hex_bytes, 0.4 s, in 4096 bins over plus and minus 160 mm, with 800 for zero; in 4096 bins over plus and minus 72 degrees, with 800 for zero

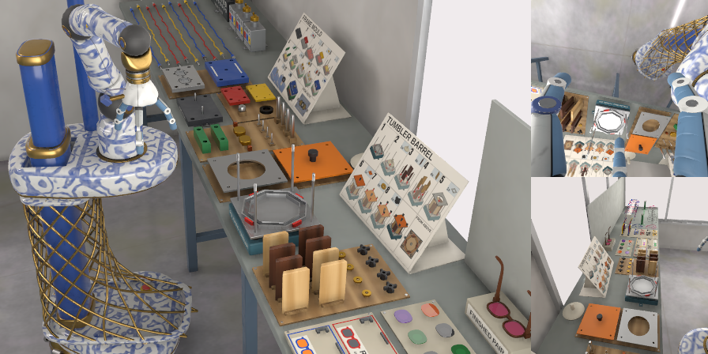R -309 965 1757, 0 100 0, -2 0 100, 142, tips 0 -82 147, 71 41 147, -71 41 147. Base. Camera 1349, 0 53 85, 100 0 0

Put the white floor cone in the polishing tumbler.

8008008008008008000008008008008008008008008008009B13318CB
